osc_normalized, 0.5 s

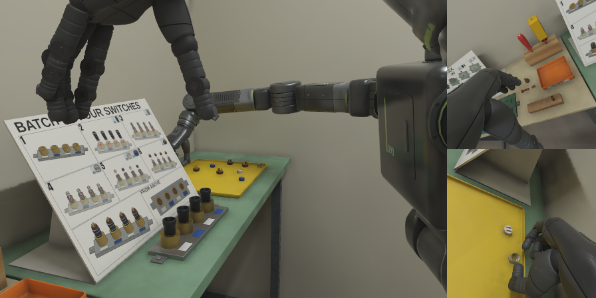R 624 -409 27, 0 0 -100, 54 84 0, 14, tips 18 26 107, 18 67 107, 6 44 74, -10 40 66, -22 39 59. L 440 369 311, 0 0 -100, -100 0 0, 96, tips 15 12 123, 21 -106 124, 4 -106 125, -13 -107 122, -28 -104 102. Base. Camera 324 672 343, 13 -97 -22, -99 -13 -2

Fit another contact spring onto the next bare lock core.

[-0.001, 0.001, -0.006, 0.000, 0.000, 0.000, 0.71, 0.000, 0.000, 0.000, 0.000, 0.000, 0.000, 0.000, 0.000, 0.000, 0.000, 0.000, 0.000, 0.000, 0.000, 0.000, -0.002, 0.000, 0.001, 0.000, 0.000, 0.000, -1.00, 0.000, 0.000, 0.000, 0.000, 0.000, 0.000, 0.000, 0.000, 0.000, 0.000, 0.000, 0.000, 0.000, 0.000, 0.000, 0.000, 0.000, 0.000]
